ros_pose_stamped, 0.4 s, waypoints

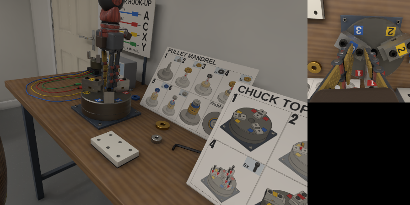R 481 -267 151, -1 0 -100, 31 95 0, 26. Camera -149 -656 408, 87 28 -41, 35 -93 11
pose: {position: {x: 0.4809, y: -0.2669, z: 0.1515}, orientation: {x: -0.159, y: -0.987, z: -0.001, w: 0.004}}
gripper: {position: 0.0259}

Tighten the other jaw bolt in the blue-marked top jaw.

pose: {position: {x: 0.4808, y: -0.2665, z: 0.1517}, orientation: {x: -0.118, y: -0.993, z: 0.001, w: 0.001}}
gripper: {position: 0.0260}
